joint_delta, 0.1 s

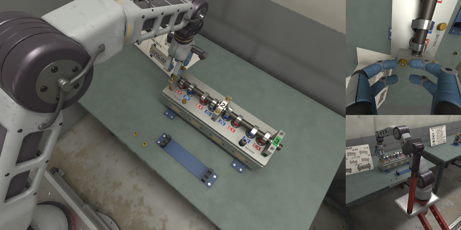R joints -2 44 71 7 66 170, 927 48 1055, -1 11 -99, -99 -16 0, 24, tips 18 -20 130, 18 20 130, -18 19 131, -18 -19 131. Torso joints 470. Base. Camera 558 -249 1639, 32 28 -91, 65 -76 -1

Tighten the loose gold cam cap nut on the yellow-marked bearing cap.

R501507479494545260500t500500500i500501500m500499500r500501500
